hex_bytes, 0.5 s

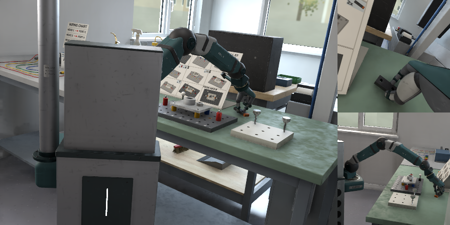R 380 400 1536, -10 97 21, 91 0 42, 10, tips 16 29 124, 15 62 125, 6 44 64. Base. Camera 1272, 2 28 96, 100 -9 0

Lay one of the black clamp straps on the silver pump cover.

97A4F55EB84477D69FFFF800800800800800800800800800800800800
